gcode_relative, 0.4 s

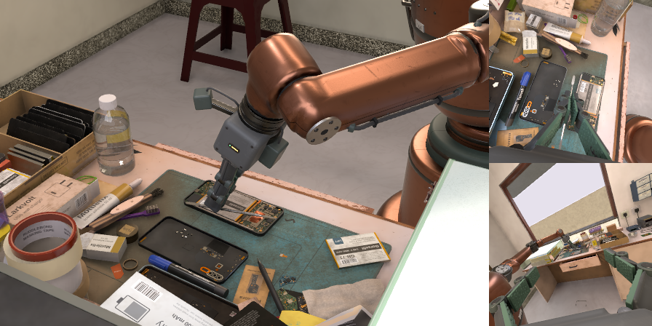R 572 -129 1073, 14 99 -7, 98 -15 -15, 138. L 658 687 821, 36 -19 -91, -48 -88 0, 3. Camera 580 1456 1419, 4 -82 -57, -100 -4 -1

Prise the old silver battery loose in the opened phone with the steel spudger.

T1 G91 G1 X0.0 Y0.1 Z0.0
T2 G91 G1 X-20.1 Y-6.5 Z15.8 A8.1 B14.0 C0.2 S0.0
